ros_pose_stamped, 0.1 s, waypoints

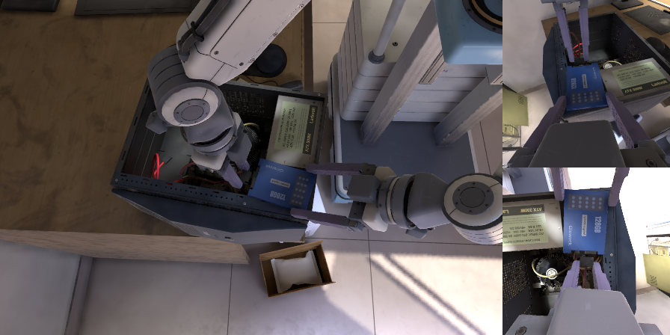R 536 -597 182, 6 16 -99, 95 -31 0, 22. L 563 -484 182, -25 -73 -64, -95 32 0, 69. Camera 721 -540 728, -34 -6 -94, -5 100 -5
right_pose: {position: {x: 0.5358, y: -0.5969, z: 0.1817}, orientation: {x: -0.807, y: -0.584, z: -0.070, w: 0.050}}
right_gripper: {position: 0.0219}
left_pose: {position: {x: 0.5629, y: -0.4838, z: 0.1822}, orientation: {x: 0.528, y: -0.736, z: 0.247, w: 0.346}}
left_gripper: {position: 0.0693}

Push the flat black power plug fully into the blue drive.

right_pose: {position: {x: 0.5423, y: -0.5952, z: 0.1831}, orientation: {x: -0.800, y: -0.594, z: -0.070, w: 0.051}}
right_gripper: {position: 0.0004}
left_pose: {position: {x: 0.5619, y: -0.4832, z: 0.1819}, orientation: {x: 0.530, y: -0.735, z: 0.246, w: 0.345}}
left_gripper: {position: 0.0590}
